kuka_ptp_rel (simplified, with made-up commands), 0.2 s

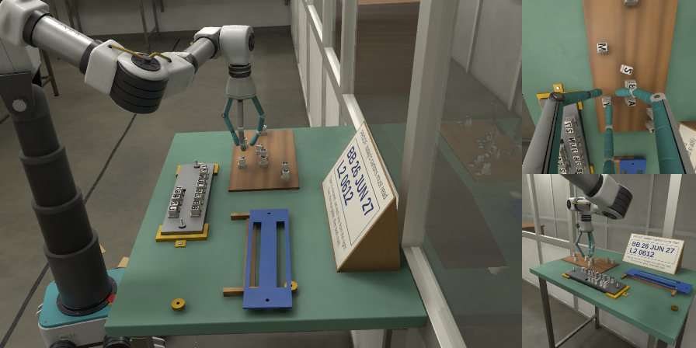R joints 58 30 -76 97 63 -92 109, 563 -98 69, -2 -1 -100, 69 -72 0, 31, tips 0 -22 200, 19 11 199, -19 11 199. Torso joints 524. Base. Camera 382 -1311 680, 16 85 -50, 98 -21 -5

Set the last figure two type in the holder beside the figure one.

PTP_REL {A1 1.18, A2 -4.08, A3 -0.03, A4 -6.58, A5 -0.16, A6 1.25, A7 6.08}
GRIP(30.5)
SET_torso({t1 -0.8})
